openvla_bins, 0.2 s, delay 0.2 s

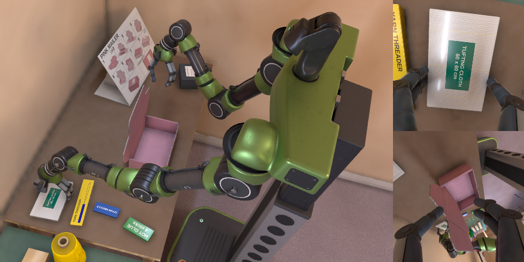R -151 -216 1531, -12 91 40, 87 29 -39, 55, tips 0 -36 145, 12 36 146, -12 36 147. L -570 246 1429, -15 71 68, -98 -18 -2, 103, tips 0 59 146, 12 -61 147, -12 -61 147. Base. Camera 1372, 14 -60 -79

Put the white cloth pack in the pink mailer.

128 128 128 128 128 128 112 128 128 128 128 128 128 128 128 128 142 114 110 131 121 134 178 128 128 128 128 128 128 128 128 128 128 128 128
